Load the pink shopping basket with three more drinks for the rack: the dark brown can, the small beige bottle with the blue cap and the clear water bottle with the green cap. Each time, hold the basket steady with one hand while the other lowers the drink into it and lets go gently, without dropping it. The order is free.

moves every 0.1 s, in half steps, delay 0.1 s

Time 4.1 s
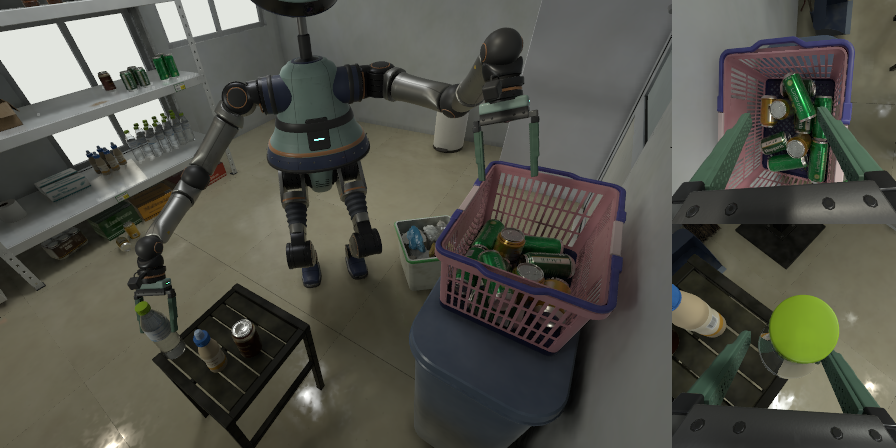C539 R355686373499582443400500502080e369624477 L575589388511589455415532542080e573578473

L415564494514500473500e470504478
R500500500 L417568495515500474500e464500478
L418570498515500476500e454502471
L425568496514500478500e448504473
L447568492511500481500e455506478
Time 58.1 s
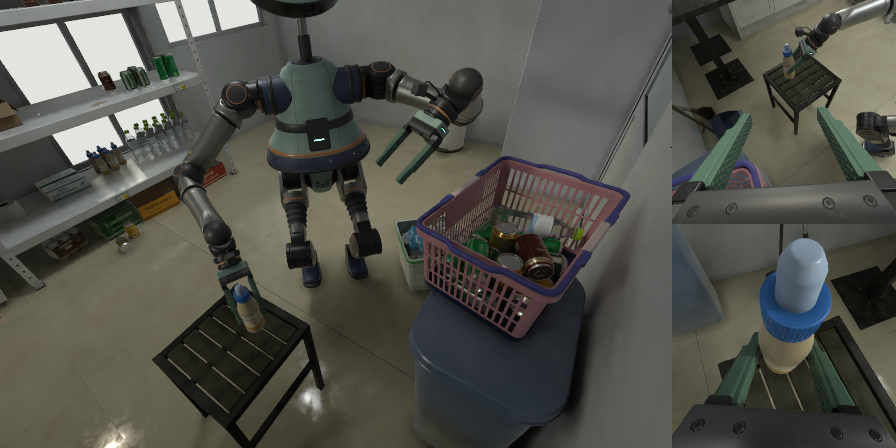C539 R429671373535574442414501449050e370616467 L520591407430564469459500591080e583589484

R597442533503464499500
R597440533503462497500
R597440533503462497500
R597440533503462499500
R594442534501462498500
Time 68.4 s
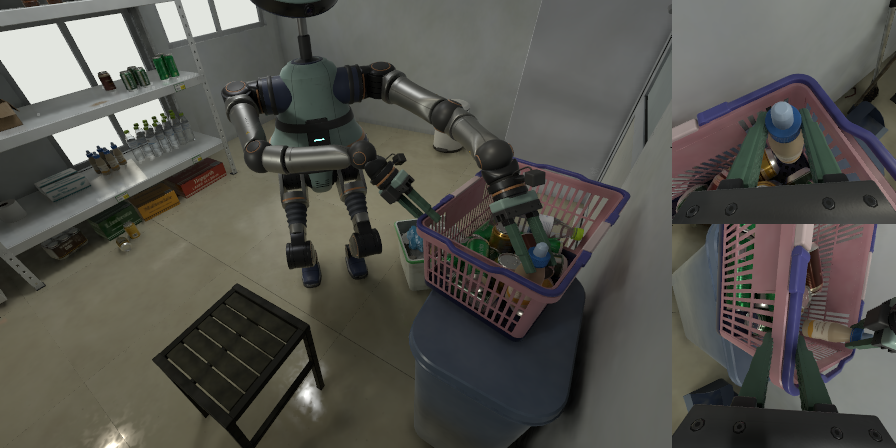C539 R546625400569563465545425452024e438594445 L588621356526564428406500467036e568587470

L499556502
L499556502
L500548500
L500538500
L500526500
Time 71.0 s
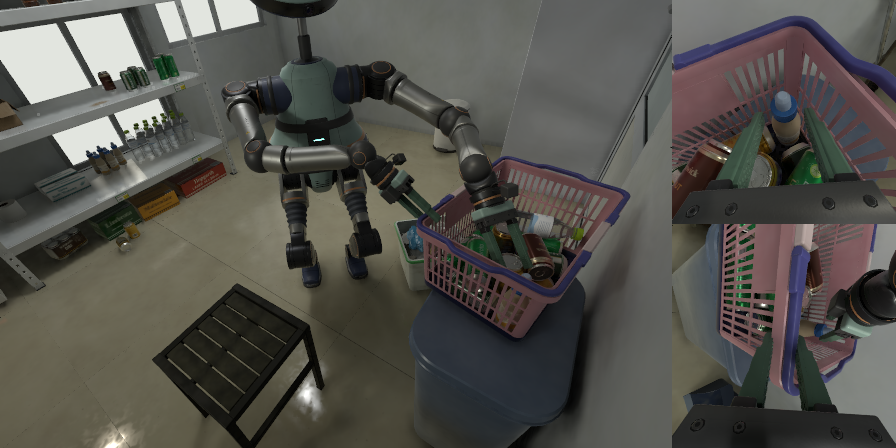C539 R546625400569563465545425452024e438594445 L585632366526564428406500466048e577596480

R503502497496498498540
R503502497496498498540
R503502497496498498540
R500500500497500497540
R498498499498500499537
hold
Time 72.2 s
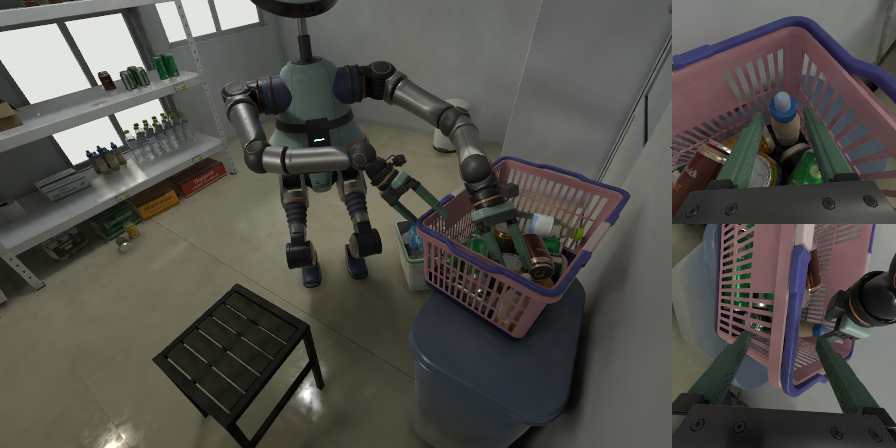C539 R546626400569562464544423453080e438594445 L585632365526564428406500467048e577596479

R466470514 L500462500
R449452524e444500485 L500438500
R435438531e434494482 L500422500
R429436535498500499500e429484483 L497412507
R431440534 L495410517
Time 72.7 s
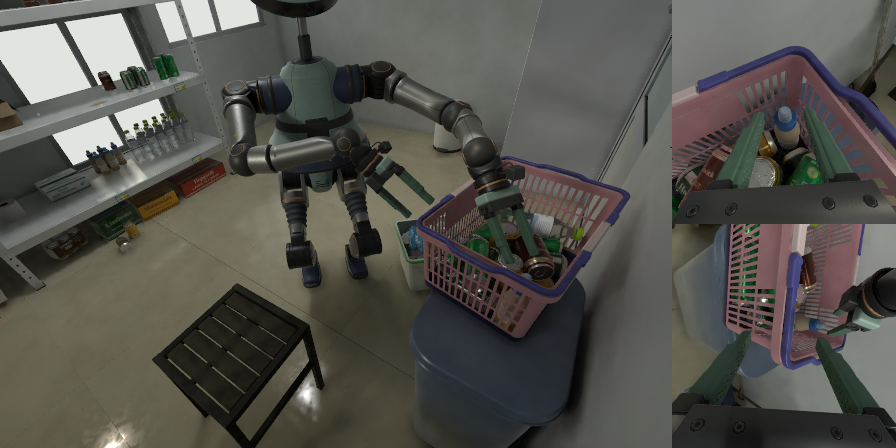C539 R536616405570562464544424453080e426593441 L585619366526564428406500466048e578591479

R448454525 L490416533
R466468518 L485424546
R485486509 L482436551
R495496502 L483446554
R500500500 L486462542
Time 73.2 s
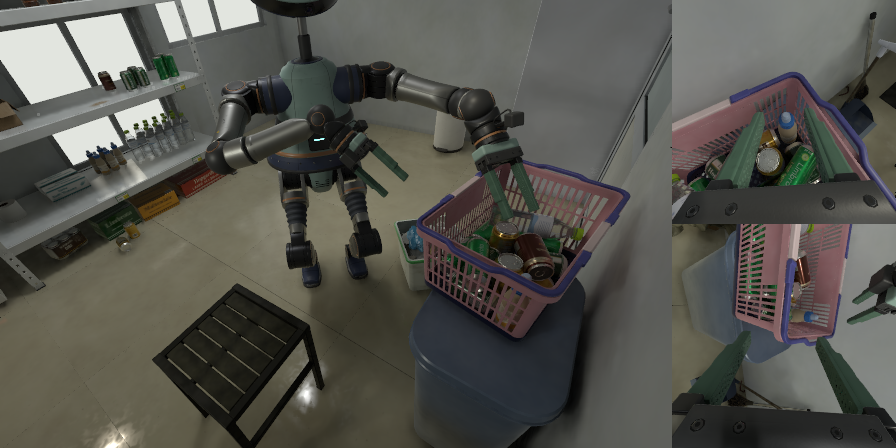C539 R524606412570562464544423454080e414590439 L581597375526564428406500466048e583583483

L491476527
L494488513
hold
hold
hold
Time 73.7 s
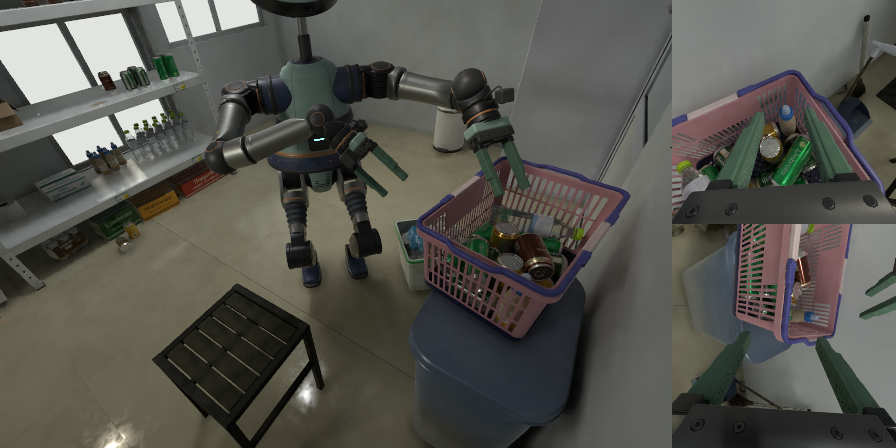C539 R523605412570562464544423454080e414590439 L579591382526564428406500466048e586582486

hold
hold
hold
hold
hold
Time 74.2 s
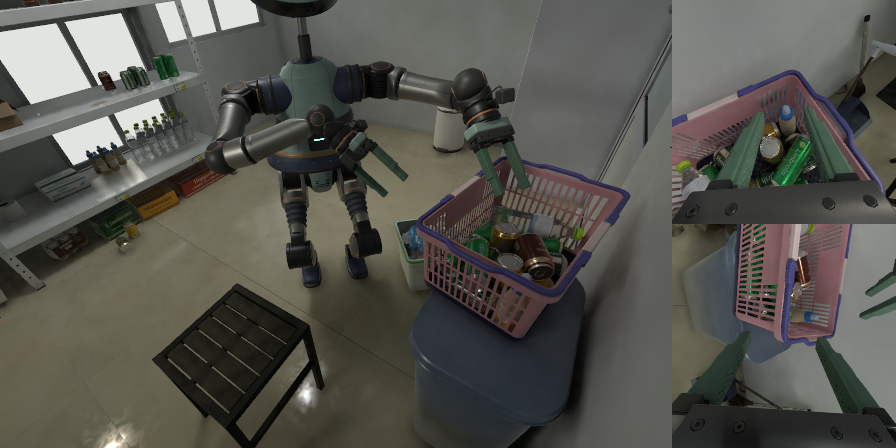C539 R524605412570562464544423454080e414590439 L579591382526564428406500466048e586582486

hold
hold
hold
hold
hold
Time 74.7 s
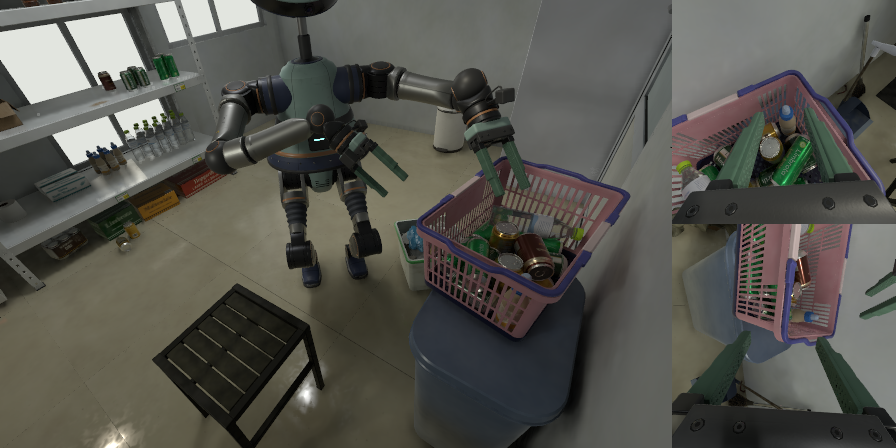C539 R524605412570562464544423454080e414590439 L579591382526564428406500466048e586582486

done
